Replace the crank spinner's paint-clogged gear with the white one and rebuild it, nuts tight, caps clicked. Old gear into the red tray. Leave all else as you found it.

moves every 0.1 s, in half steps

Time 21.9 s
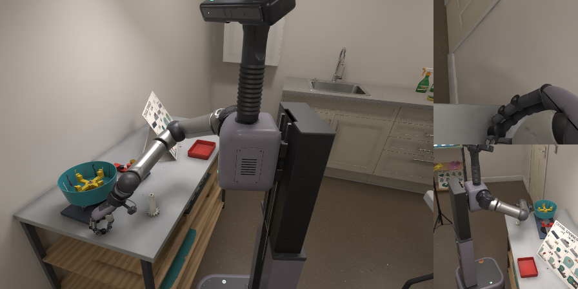C528 R407667399494600496409493459013t513527604i520552606m505553606r491536547e464605476

Rt500495500i500504500m500504500
Rt500488500i500511499m500510499r500499504
Rt500487500i500509500m500508500r500498505
Rt500487500i500506500m500505500r500498507
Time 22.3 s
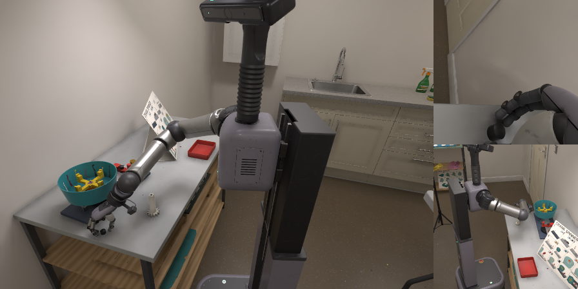C528 R407667399494600496409493459030t513519604i520561605m506562605r491534551e464605476

Rt500490500
Rt500492500m500499500r500500503
Rr500500502
Rt500496501
Rt499498501
hold
Rt499499501
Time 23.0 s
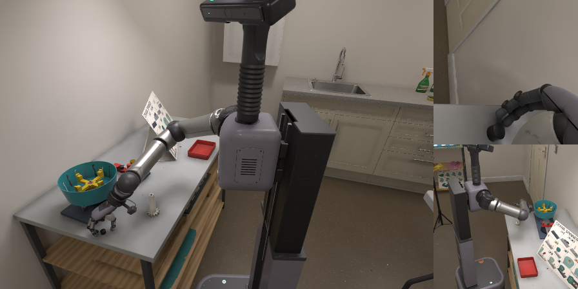C528 R407667399494600496409493459036t513513605i520562605m506561605r491534555e464605476

Rt499500501
R500486500
R500458500t499501500
R500422500500500500500t500502500
R501390498t500503500
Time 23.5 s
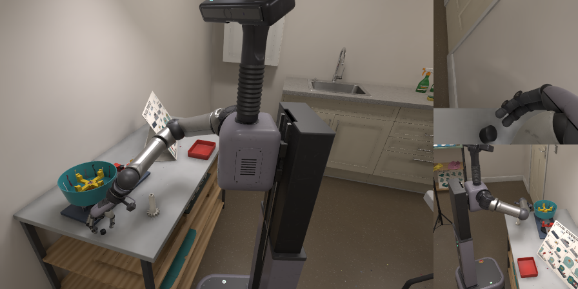C528 R407662399494600496409493459035t512514605i520562605m506561605r491534555e463602477

R501374498501500498500t501503500e489442516
R501366498e490438514
R495370509503500497500t500493499i500508500m500508500e494438515
R484376525t500489500i500512500m500512500e499440518
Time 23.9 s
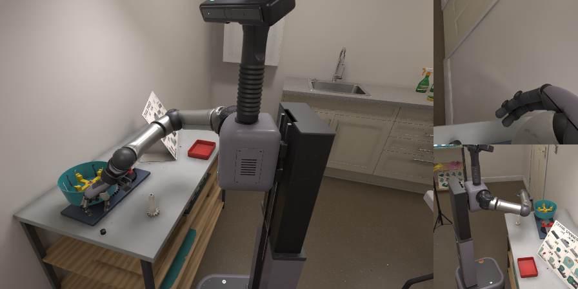C528 R407641399495600496409494459035t513515605i520563606m506563606r491534555e461593480

R469400549503500497500e507450525
R452430578503500497500t500494500e517464534
R440458597503500497500e522476538
R433476608503500497500e521486533
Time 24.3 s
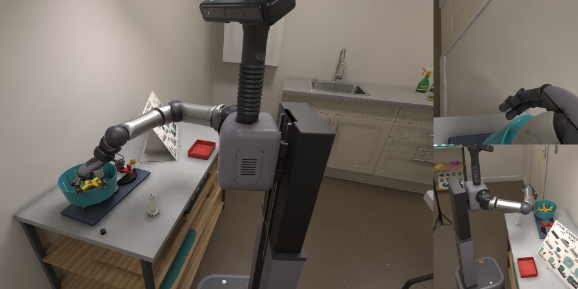C528 R402628408496600498409496459055t512506605i520574606m506573605r491534555e463586485

R430486611503500497500e521492529
R430492611503500497500e517496522
R440510597503500497500
R456534573
